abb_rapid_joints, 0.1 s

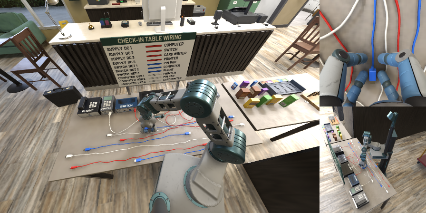R joints 20 -97 36 100 -1 43 -82, 303 348 19, -1 1 -100, -94 35 1, 37, tips 0 -28 157, 28 0 157, 0 28 157, -28 0 157. Torso joints 580. Base. Head 16 54. Camera 10 183 723, 57 16 -81, 28 -96 0
MoveAbsJ [19.7,-97.1,36.5,99.6,-0.7,43.2,-81.7], vmax, fine, tool0;
g_MoveTo 37.5;
Set_thumb [0.0,-28.1,157.4];
Set_index [27.8,0.0,157.3];
Set_middle [0.0,28.3,157.4];
Set_ring [-28.3,0.0,157.3];
Set_torso [580.5];
Set_base [0.0,0.0,0.0];
Set_head [16.0,53.9];

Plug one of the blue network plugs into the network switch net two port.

g_MoveTo 33.8;
Set_thumb [0.0,-27.9,157.4];
Set_index [28.0,0.0,157.3];
Set_middle [0.0,22.3,158.4];
Set_ring [-22.3,0.0,158.4];
